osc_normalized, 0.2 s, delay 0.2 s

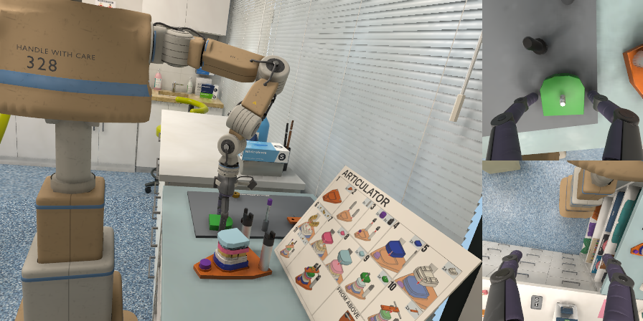R 285 -196 424, 0 0 -100, 0 100 0, 126, tips 0 -74 146, 0 74 147. L 241 418 26, 0 0 -100, 98 -21 0, 80, tips 0 49 146, 0 -48 147. Base. Camera 1106 102 509, -88 36 -30, 33 93 15

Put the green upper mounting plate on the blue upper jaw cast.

[0.000, 0.000, 0.000, 0.000, 0.000, 0.000, -1.00, 0.000, 0.000, 0.000, 0.000, 0.000, 0.000, 0.003, -0.001, -0.005, 0.000, 0.000, 0.000, -0.02, 0.000, -0.036, 0.000, 0.000, 0.067, 0.000, 0.000, 0.000, 0.000]
